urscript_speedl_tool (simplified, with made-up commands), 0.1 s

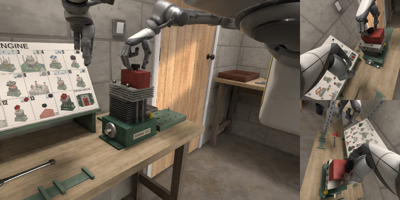R -47 102 783, 1 100 1, -96 2 -27, 42, tips 14 22 134, 26 81 135, 7 80 135, -11 45 65. L -186 71 609, 0 100 0, 20 0 -98, 11, tips 15 -31 134, 17 -70 136, 7 -47 80, -11 -44 71. Base. Camera 422, 2 29 96, 100 -6 0

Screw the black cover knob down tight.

right: speedl(in_tool([-0.005, 0.001, 0.000, -0.02, -0.02, -1.81]), a=5)
right: rq_move(152)
right: set_thumb([0.000, 0.000, 0.000])
right: set_index([0.000, 0.000, 0.000])
right: set_middle([0.000, 0.000, 0.000])
right: set_ring([-0.004, -0.008, 0.012])
left: speedl(in_tool([0.000, 0.000, 0.000, 0.00, 0.00, 0.00]), a=5)
left: rq_move(226)
left: set_thumb([0.000, 0.000, 0.000])
left: set_index([0.000, 0.000, 0.000])
left: set_middle([0.000, 0.000, 0.000])
left: set_ring([0.000, 0.000, 0.000])
set_base([0.000, 0.000, 0.00])
